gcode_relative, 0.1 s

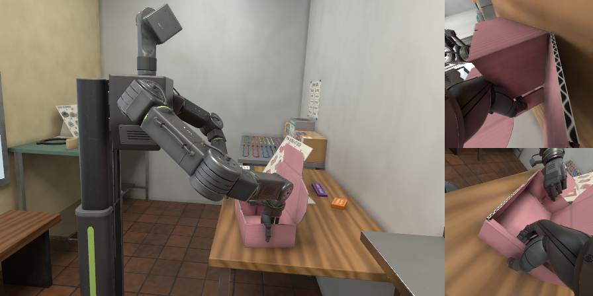R 465 -138 34, -1 -21 -98, 4 98 -21, 42, tips 13 17 104, 17 71 105, 3 73 105, -11 69 102, -23 70 92. L 503 101 55, 89 10 -44, -9 100 4, 0, tips 13 -31 104, 14 -41 105, 5 -38 53, -9 -36 47, -18 -35 43. Base. Camera 234 -1055 503, 8 98 -19, 100 -7 4

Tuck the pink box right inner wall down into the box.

T1 G91 G1 X0.0 Y-0.8 Z0.1 A0.0 B0.0 C0.0 S34.1
T1 M100 (thumb) 0.0 1.4 0.0
T1 M100 (index) 0.0 -1.6 0.0
T1 M100 (middle) 0.0 -1.3 0.0
T1 M100 (little) 0.0 -1.5 0.0
